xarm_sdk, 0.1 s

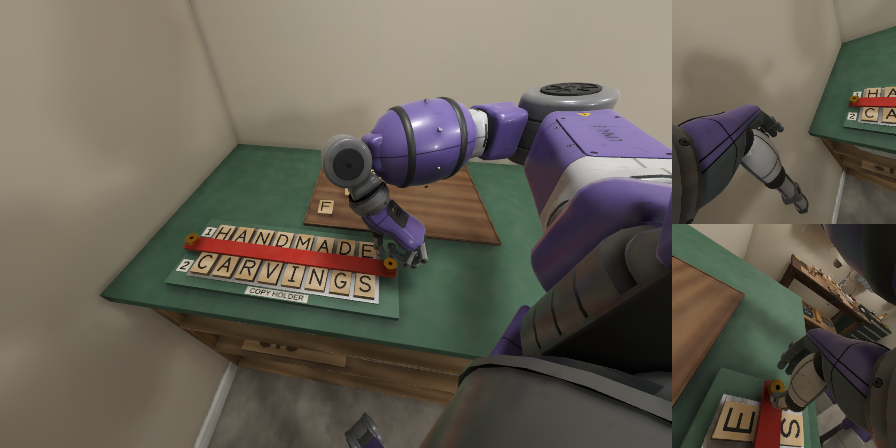R 276 -306 77, -1 0 -100, -90 -44 1, 36, tips 15 21 124, 24 73 125, 6 73 125, -10 40 66. L 445 222 247, 0 0 -100, -100 0 0, 96, tips 15 12 123, 21 -106 124, 4 -106 125, -13 -107 122. Base. Head -40 47. Camera 153 -51 446, 52 -44 -73, -64 -76 0
right.set_servo_cartesian([275.8, -305.8, 77.5, 179.6, 0.2, -63.8])
right.set_gripper_position(321)
right.move_thumb(14.7, 21.4, 124.1)
right.move_index(24.1, 72.6, 125.3)
right.move_middle(6.3, 72.6, 125.2)
right.move_ring(-9.8, 40.2, 65.8)
left.set_servo_cartesian([444.9, 221.6, 247.1, 179.9, 0.0, -90.0])
left.set_gripper_position(850)
left.move_thumb(15.0, 12.0, 123.1)
left.move_index(21.1, -105.7, 124.2)
left.move_middle(4.0, -106.2, 125.3)
left.move_ring(-12.6, -106.9, 121.5)
base.move(0.0, 0.0, 0.0)
head.move(-40.1, 47.1)

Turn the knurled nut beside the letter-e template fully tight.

right.set_servo_cartesian([275.8, -305.0, 76.5, 179.6, 0.1, -63.9])
right.move_thumb(14.8, 21.6, 124.0)
right.move_ring(-9.7, 40.2, 65.9)
left.set_servo_cartesian([444.9, 221.5, 247.1, 179.9, 0.0, -90.0])
